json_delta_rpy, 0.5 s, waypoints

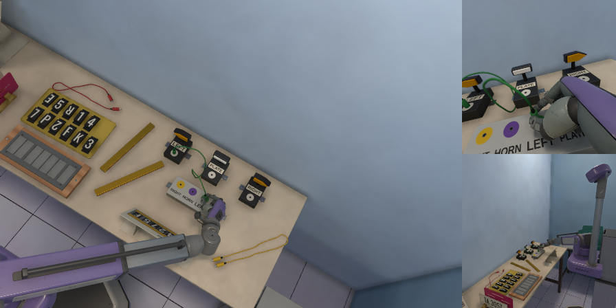R 664 -328 65, 33 69 -64, 91 -42 1, 0, tips 16 39 122, 18 61 122, 7 32 70, -7 28 64, -17 31 57. Camera 186 -455 1504, 43 8 -90, 48 -86 15

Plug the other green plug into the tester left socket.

{"arm": {"position": {"x": 0.0, "y": 0.0, "z": -14.0}, "rotation": {"roll": -0.1, "pitch": 0.0, "yaw": -0.1}, "thumb": {"thumb_x": 0.2, "thumb_y": 18.0, "thumb_z": -7.9}, "index": {"index_x": 1.3, "index_y": -18.4, "index_z": -6.0}, "middle": {"middle_x": -0.1, "middle_y": 0.0, "middle_z": 0.3}, "ring": {"ring_x": -0.2, "ring_y": 0.1, "ring_z": -1.2}, "little": {"little_x": 1.3, "little_y": 0.0, "little_z": 1.1}}}
